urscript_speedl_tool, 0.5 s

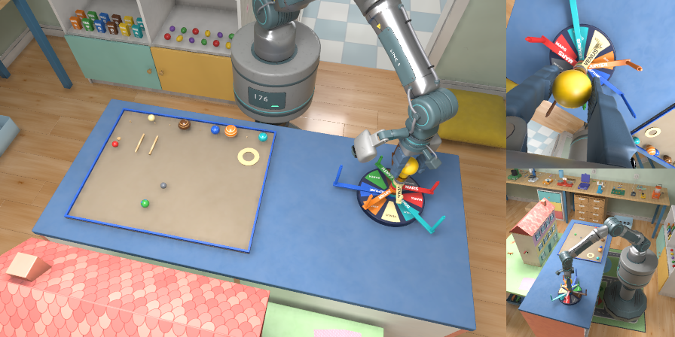R 384 850 561, 0 100 1, -99 0 -17, 51. Base. Camera 1009, -1 83 56, 100 1 0

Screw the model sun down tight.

speedl(in_tool([-0.042, -0.022, 0.000, -0.01, -0.01, 1.93]), a=5)
rq_move(127)
set_base([0.000, 0.000, 0.000])
